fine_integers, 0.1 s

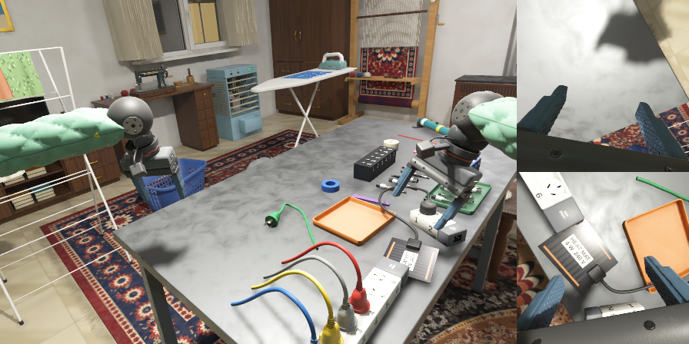R 570 -774 128, 19 34 -92, 89 33 31, 96. L 787 -242 148, 20 -11 -97, 30 95 -5, 83. Camera 46 -364 498, 90 -14 -40, -19 -98 -9
57010,-77418,12800,-16998,-25336,-6172,9600,78705,-24242,14821,4425,28872,-1178,8323

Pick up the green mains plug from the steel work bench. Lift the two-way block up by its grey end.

57265,-78642,12622,-18785,-23758,-6895,9600,78635,-26900,14605,4883,28476,-1338,8023
